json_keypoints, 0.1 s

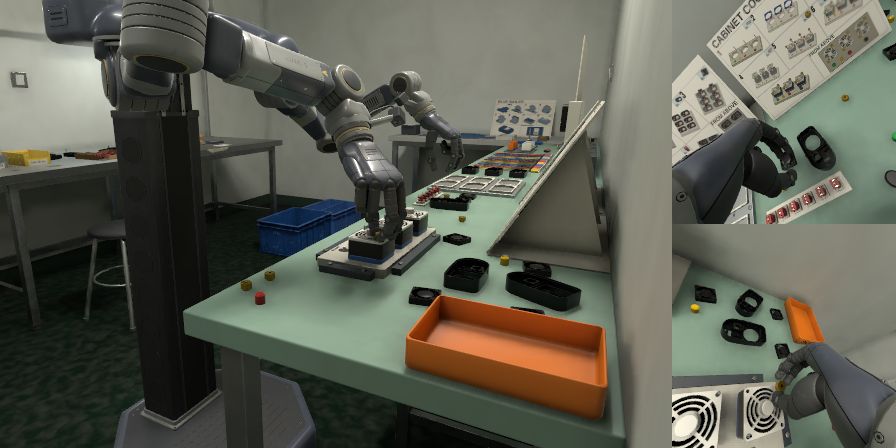R 510 -141 70, 0 0 -100, 83 -55 0, 16, tips 15 32 124, 24 63 126, 6 62 126, -10 41 59, -22 40 54. L 452 408 98, 0 0 -100, -100 0 0, 23, tips 15 -28 124, 24 -66 126, 6 -66 126, -10 -40 66, -21 -39 59. Base. Camera 775 -791 267, -45 85 -26, 88 47 0
{"right": {"points": [509.7, -140.5, 190.5, 494.9, -131.1, 70.4, 524.6, -150.8, 70.5], "thumb": [15.0, 31.9, 124.0], "index": [24.2, 62.8, 125.7], "middle": [5.6, 62.1, 125.6], "ring": [-9.9, 41.4, 59.5], "little": [-21.6, 40.0, 53.7]}, "left": {"points": [451.8, 407.3, 218.3, 430.6, 407.7, 98.3, 473.7, 407.5, 98.4], "thumb": [15.4, -27.9, 124.3], "index": [23.6, -66.1, 125.8], "middle": [6.0, -66.1, 125.7], "ring": [-10.1, -39.9, 66.2], "little": [-21.1, -39.4, 59.5]}, "base": [0.0, 0.0, 0.000]}

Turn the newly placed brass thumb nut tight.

{"right": {"points": [509.0, -142.1, 191.2, 491.4, -140.1, 71.1, 527.2, -144.1, 71.2], "thumb": [15.0, 31.4, 124.0], "index": [24.2, 62.2, 125.7], "middle": [6.6, 62.9, 125.6], "ring": [-9.9, 39.1, 63.2], "little": [-20.7, 38.9, 56.5]}, "left": {"points": [451.0, 406.0, 219.2, 430.2, 406.7, 99.1, 472.8, 406.5, 99.3], "thumb": [16.1, -28.6, 123.9], "middle": [5.9, -66.1, 125.7], "ring": [-10.1, -39.8, 66.2], "little": [-20.8, -39.4, 59.5]}, "base": [-0.1, 0.1, 0.000]}
